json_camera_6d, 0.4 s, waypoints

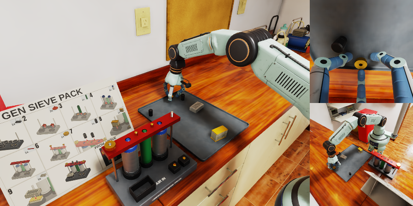R 90 -39 1042, -7 77 63, -97 8 -21, 44, tips 0 -30 146, 26 15 147, -26 15 146. Base. Camera 570, -2 -83 -55
{"arm": {"position": [0.090, -0.039, 1.042], "rotation": [0.218, 0.631, -0.744, -0.973, 0.083, -0.214], "gripper": 0.044, "thumb": [0.000, -0.030, 0.146], "index": [0.026, 0.015, 0.147], "middle": [-0.026, 0.015, 0.146]}, "base": [0.000, 0.000, 0.000]}

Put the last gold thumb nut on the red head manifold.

{"arm": {"position": [0.102, -0.031, 1.030], "rotation": [0.218, 0.631, -0.744, -0.973, 0.083, -0.214], "gripper": 0.044, "thumb": [0.000, -0.030, 0.146], "index": [0.026, 0.015, 0.147], "middle": [-0.026, 0.015, 0.146]}, "base": [0.000, 0.000, 0.000]}
